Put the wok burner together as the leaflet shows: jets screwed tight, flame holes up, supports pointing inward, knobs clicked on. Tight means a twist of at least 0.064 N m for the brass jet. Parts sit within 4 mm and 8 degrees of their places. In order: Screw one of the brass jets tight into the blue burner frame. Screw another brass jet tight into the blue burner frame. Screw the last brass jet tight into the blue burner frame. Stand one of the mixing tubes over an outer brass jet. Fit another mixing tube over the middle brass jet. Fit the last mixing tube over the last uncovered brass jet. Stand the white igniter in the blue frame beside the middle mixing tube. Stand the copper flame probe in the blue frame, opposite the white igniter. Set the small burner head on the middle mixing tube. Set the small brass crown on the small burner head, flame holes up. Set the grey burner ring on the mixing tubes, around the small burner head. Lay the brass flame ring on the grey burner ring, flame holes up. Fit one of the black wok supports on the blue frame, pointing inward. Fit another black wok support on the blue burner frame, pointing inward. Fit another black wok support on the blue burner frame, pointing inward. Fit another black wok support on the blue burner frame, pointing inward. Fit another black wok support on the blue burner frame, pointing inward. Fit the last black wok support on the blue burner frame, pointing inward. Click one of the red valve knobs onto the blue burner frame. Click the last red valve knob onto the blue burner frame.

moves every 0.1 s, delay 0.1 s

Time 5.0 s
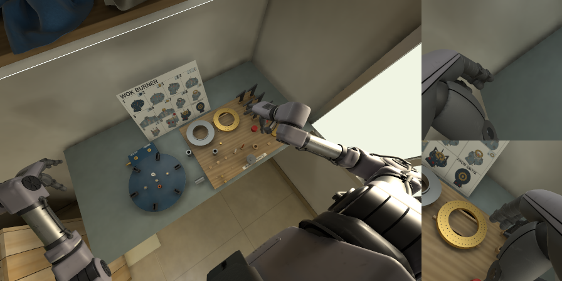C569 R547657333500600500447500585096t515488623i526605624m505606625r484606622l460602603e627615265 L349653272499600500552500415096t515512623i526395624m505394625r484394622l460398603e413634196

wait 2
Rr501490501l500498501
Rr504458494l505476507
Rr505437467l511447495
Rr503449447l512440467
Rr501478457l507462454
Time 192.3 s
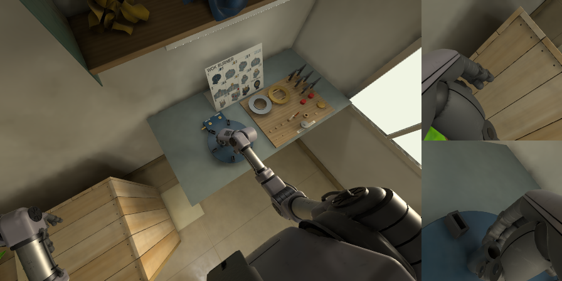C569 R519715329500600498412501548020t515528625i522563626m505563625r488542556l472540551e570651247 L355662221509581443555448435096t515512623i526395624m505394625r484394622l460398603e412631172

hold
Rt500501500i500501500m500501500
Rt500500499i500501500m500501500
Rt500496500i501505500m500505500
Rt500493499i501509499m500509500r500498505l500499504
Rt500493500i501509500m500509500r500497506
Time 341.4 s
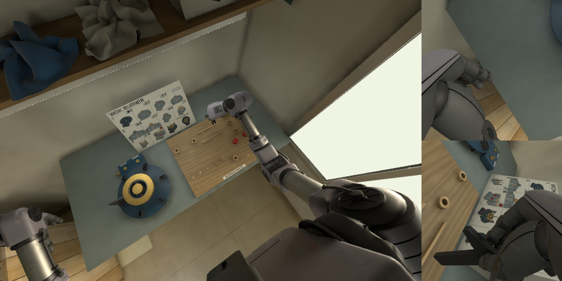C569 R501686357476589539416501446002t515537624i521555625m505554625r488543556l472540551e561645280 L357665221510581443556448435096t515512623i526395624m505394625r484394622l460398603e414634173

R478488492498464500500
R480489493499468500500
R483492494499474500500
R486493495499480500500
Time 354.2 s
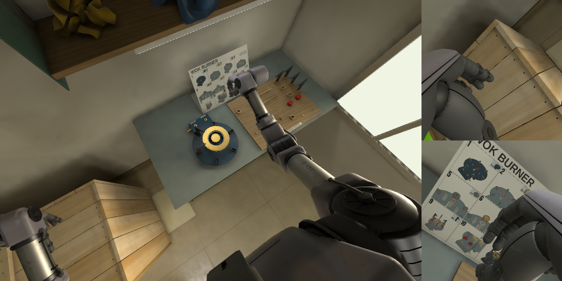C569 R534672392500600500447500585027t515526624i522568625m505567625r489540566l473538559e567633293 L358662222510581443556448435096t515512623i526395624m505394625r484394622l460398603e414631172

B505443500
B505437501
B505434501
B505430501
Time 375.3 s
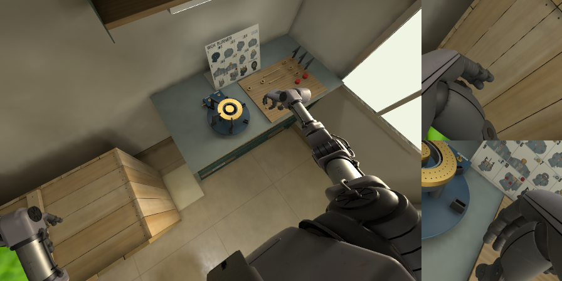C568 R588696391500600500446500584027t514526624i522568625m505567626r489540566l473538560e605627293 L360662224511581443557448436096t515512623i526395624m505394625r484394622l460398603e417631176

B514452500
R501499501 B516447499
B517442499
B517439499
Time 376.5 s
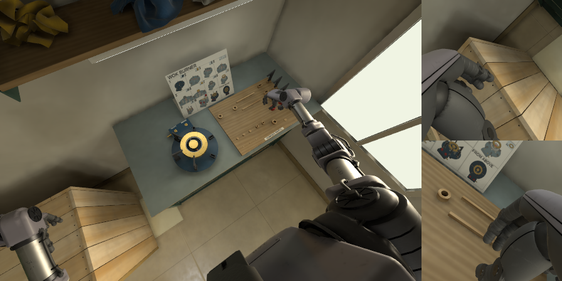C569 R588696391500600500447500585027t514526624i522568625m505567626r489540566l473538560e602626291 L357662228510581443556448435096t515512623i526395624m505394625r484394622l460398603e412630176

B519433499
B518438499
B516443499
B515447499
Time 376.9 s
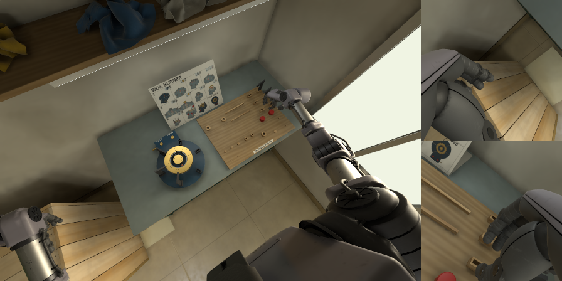C568 R590694388500600500446500584027t514526624i522568625m505567626r489540566l473538560e607624291 L360660223510581443556448436096t515512623i526395624m505394625r484394622l460398603e417629175

B514451499
B513458499
B511464500
B508471500
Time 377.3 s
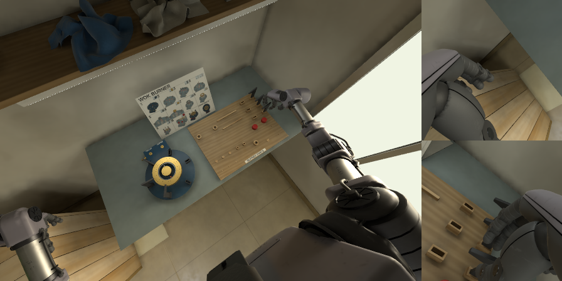C569 R587698384500600500447500585027t514526624i522568625m505567626r489540566l473538560e602628285 L355664223509581443555448435096t515512623i526395624m505394625r484394622l460398603e411632172

B506478500
B504485500
B503492500
hold
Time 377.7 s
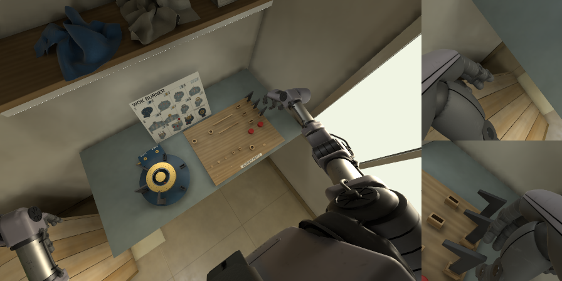C569 R586693380500600500447500585027t514526624i522568625m505567626r489540566l473538560e601623281 L354659218509581443555448435096t515512623i526395624m505394625r484394622l460398603e410628168

hold
hold
hold
R499501500
R496508500
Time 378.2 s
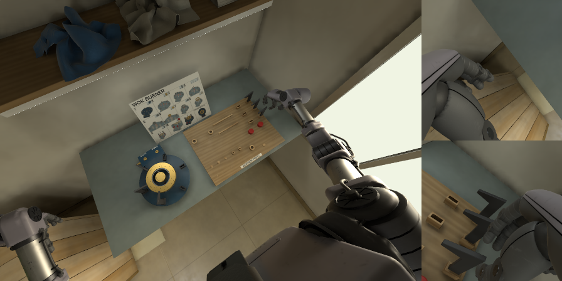C568 R584697388500600500446500584027t514526624i522568625m505567626r489540566l473538560e602627290 L354663223510581443556448436096t515512623i526395624m505394625r484394622l460398603e412632175

R494515501
R494520501
R497520501
R499515500
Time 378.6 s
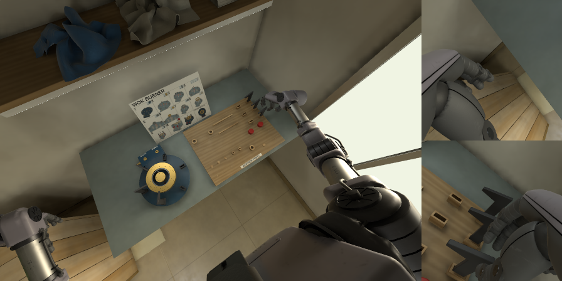C568 R582702388500600500446500584027t514526624i522568625m505567626r489540566l473538560e597629292 L354663223510581443556448436096t515512623i526395624m505394625r484394622l460398603e412632175

R500510500
hold
hold
hold
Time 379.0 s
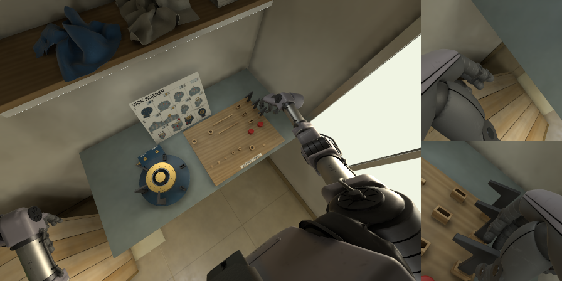C568 R582707388500600500446500584027t514526624i522568625m505567626r489540566l473538560e594630293 L354663223510581443556448436096t515512623i526395624m505394625r484394622l460398603e412632175

Rt501504500i500497500m500496500
Rt501506500i500496500m500494500
Ri500495500m500494500
Rt500505500i500495500m500494500
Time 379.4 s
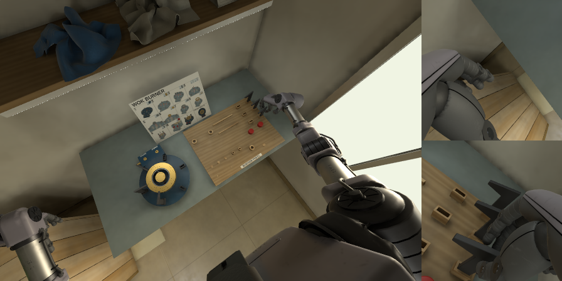C568 R582707388500600500446500584019t515530624i522565625m505563626r489540566l473538560e594630293 L354663223510581443556448436096t515512623i526395624m505394625r484394622l460398603e412632175

Rt500504500i500495500m500494500
Rt500504500i500495500m500494500
Rt500505500i500495500m500494499
Rt500505500i500495500m500494499
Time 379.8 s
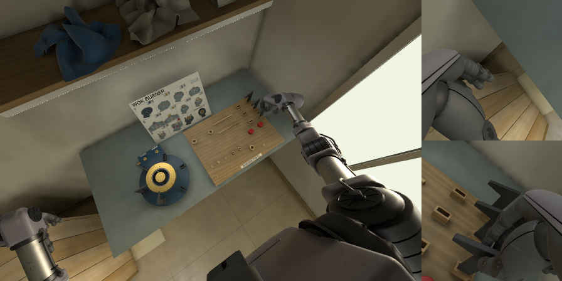C568 R582707388500600500446500584008t515535625i521559625m505556626r489540566l473538560e594630293 L354663223510581443556448436096t515512623i526395624m505394625r484394622l460398603e412632175

Rt500500499i500495500m500499499
Ri499495500
Rt500509498i500497499m500495498
Rt502522493i499493496m500490495r500500498l500500498
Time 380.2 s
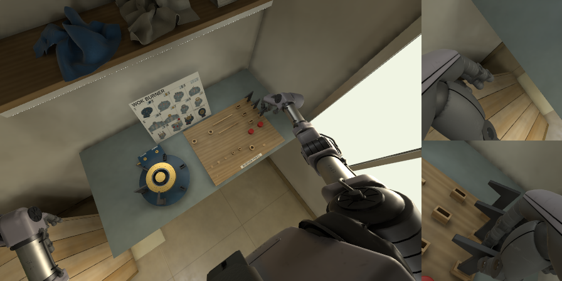C568 R582707388500600500446500584006t515534624i521554626m505555625r489540566l473538560e594630293 L354663223510581443556448436096t515512623i526395624m505394625r484394622l460398603e412632175

Rt504532487i499488494m500485493r500500497
Rt504533485i499485493m500484491l500500497
Rr500500497
Rt504531485r500500497l500500498
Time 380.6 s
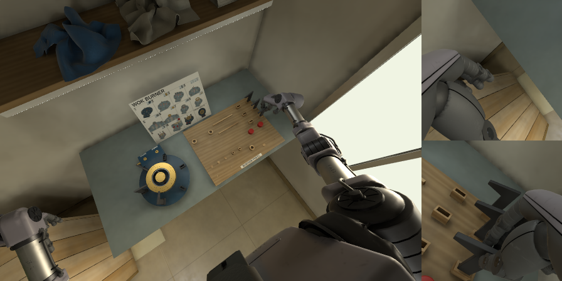C568 R582707388500600500446500584002t515538624i521555625m505554626r489540563l473538557e594630293 L354663223510581443556448436096t515512623i526395624m505394625r484394622l460398603e412632175

Rm500483491l500500498
Ri499484493r500500497l500500498
hold
R500497500r500501497l500501498
R500491500
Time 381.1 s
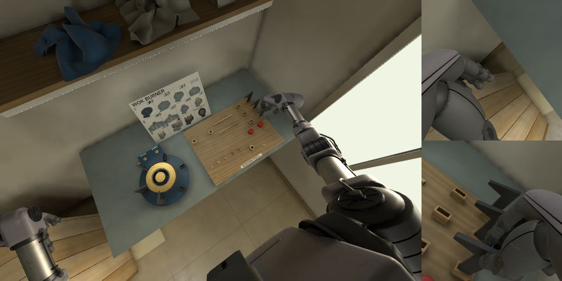C568 R582707388500600500446500584002t515538624i521555625m505554626r489540559l473538554e594630293 L354663223510581443556448436096t515512623i526395624m505394625r484394622l460398603e412632175

R496482499500498500500
R490474497500496500500r500501499l500501498
R477474492500492500500
R460482485500486500500
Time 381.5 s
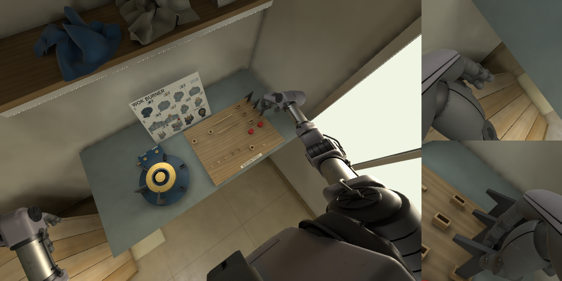C568 R579699387500600501443500582002t514538624i521555625m505554626r488542557l473539552e599629289 L355663223510581443556448436096t515512623i526395624m505394625r484394622l460398603e412632175

R447490480499482500500r500501499l500501499
R443494479499480501500
R444495480500480501500
R445495480500480500500
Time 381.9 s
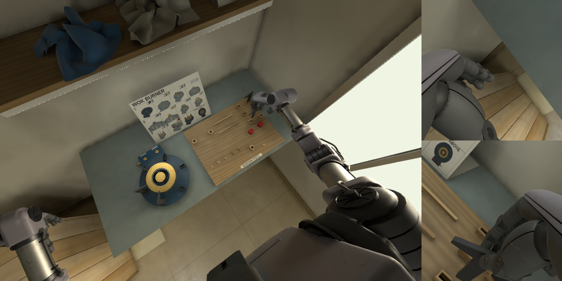C568 R561695380500600500426500568002t514538624i521555625m505554626r488543556l472540551e596633287 L354663223510581443556448436096t515512623i526395624m505394625r484394622l460398603e412632175

R443496479499480500500
R443495480499480501500
R444495480500480501500
R444494480500480500500
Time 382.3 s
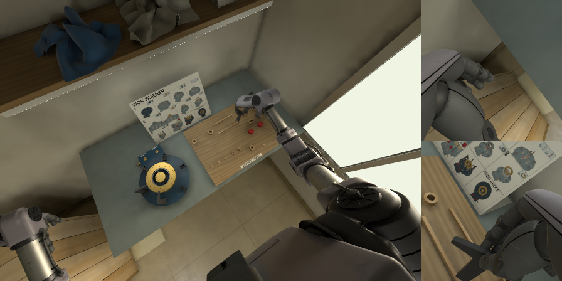C568 R535693370500600500408500540002t514538624i521555625m505554626r488543556l472540551e580640285 L355663223510581443556448436096t515512623i526395624m505394625r484394622l460398603e412632175

R445495480499480500500
R443495480499480500500t506530486
R447495480500482500500
R451495482500483500500
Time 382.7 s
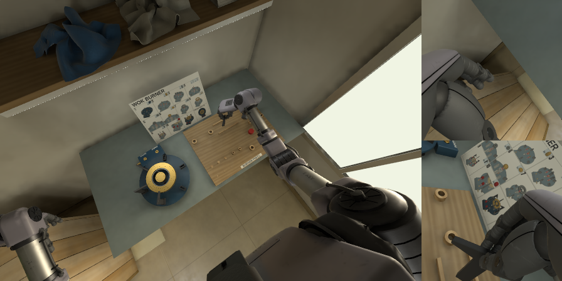C568 R515692362500600500401500516002t515538624i521555625m505554626r488543556l472540551e566642286 L354663223510581443556448436096t515512623i526395624m505394625r484394622l460398603e412632175

R460496485499486500500
R467496488500488500500
R479498492500492500500
R490499496
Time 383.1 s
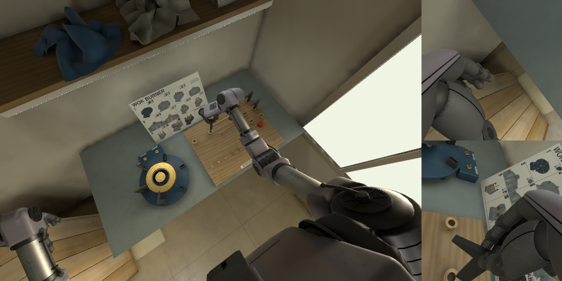C568 R497690355500600500400500495002t515538625i521555625m505554626r488543556l472540551e550641285 L354663223510581443556448436096t515512623i526395624m505394625r484394622l460398603e412632175

R498499500
hold
hold
B500503500
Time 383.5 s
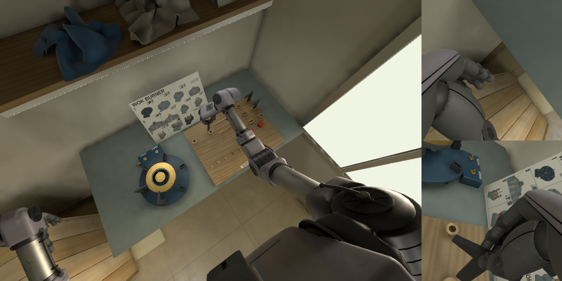C568 R494690355500600500400500492002t516538625i521555625m505553626r488543556l472540551e548641285 L354663223510581443556448436096t515512623i526395624m505394625r484394622l460398603e412632175

B500511500
B499522500
B499534501
B498545501
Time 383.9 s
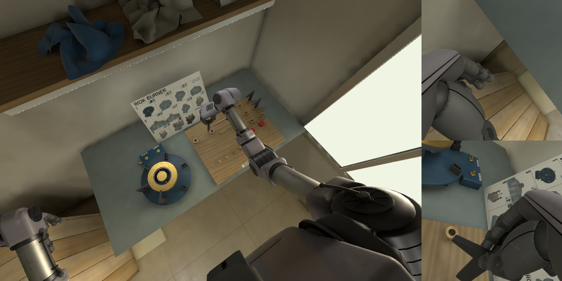C569 R497688348500600500400500493002t516538625i521555625m505553626r488543556l472540551e550639278 L356661217510581443555448435096t515512623i526395624m505394625r484394622l460398603e413630169

B498554501
B498561501
B498565501
B498568501
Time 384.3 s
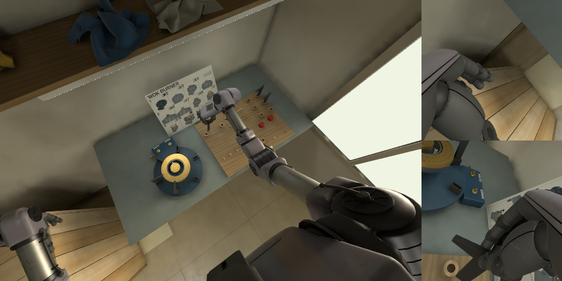C569 R494689349500600500400500492002t516538625i521555625m505553626r488543556l472540551e547640280 L354662217510581443556448436096t515512623i526395624m505394625r484394622l460398603e411631170

B497567501
B497564501
B498560501
B499556501
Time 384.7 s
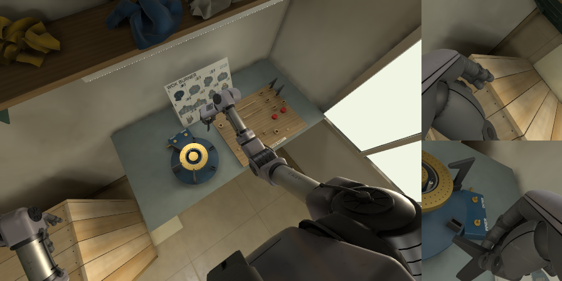C569 R491696348500600500400500494002t516538625i521555625m505553626r488543556l472540551e541646276 L349669219509581443555448435096t515512623i526395624m505394625r484394622l460398603e403637168

B499547501
B499536500
B499524500
B499513500
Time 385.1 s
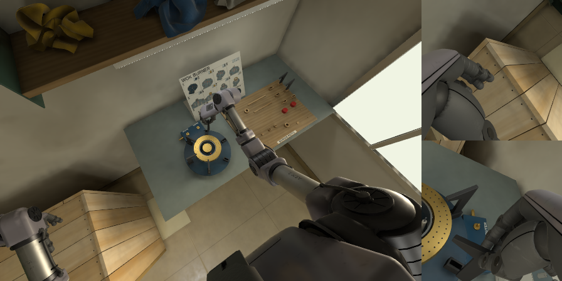C569 R496691352500600500400500494002t516538625i521555625m505553626r488543556l472540551e549641282 L354663223509581443555448435096t515512623i526395624m505394625r484394622l460398603e410632174

hold
hold
hold
hold
